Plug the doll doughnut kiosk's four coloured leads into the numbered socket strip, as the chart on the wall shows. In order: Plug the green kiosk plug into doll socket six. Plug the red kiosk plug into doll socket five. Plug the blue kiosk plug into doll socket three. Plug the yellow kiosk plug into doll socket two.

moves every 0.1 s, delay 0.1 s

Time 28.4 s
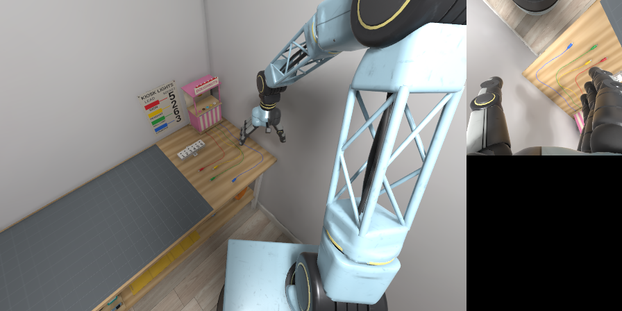C553 R534667397500600500400500505152t500408676i530590678m500590678r470590678e558517317

hold
Ri500503499r500503499
Ri500513494r500513494
Ri500520490r500520490
Ri500528482r500528482
Ri500522485r500522485
Ri500515489r500515489
Ri500508494r500508494
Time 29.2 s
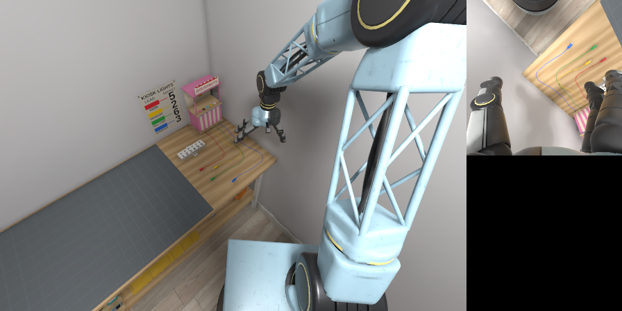C553 R534667397500600500400500505152t500407676i530617663m500590678r470617663e558517317

hold
hold
R496504499499501501500t500504500m500497500
R490512499498504502500t500507500m500493500
R482520498496507503500t500510500m500490500
R476527497495508504500t500511500m500489500
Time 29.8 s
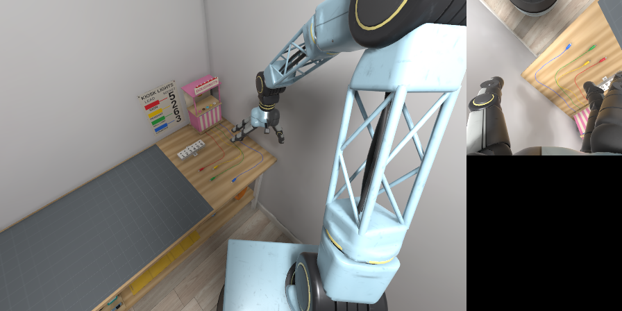C553 R532669397499600499400499507152t500411676i530624658m500587679r470624658e558518319

R473529497495509505500t500510499m500490499
R473530496495510506500t500508499m500490499
R476527497495509505500t500507499m500489499
R480523497496507504500t500506500m500489500
R487515498497505503500t500507500m500489500
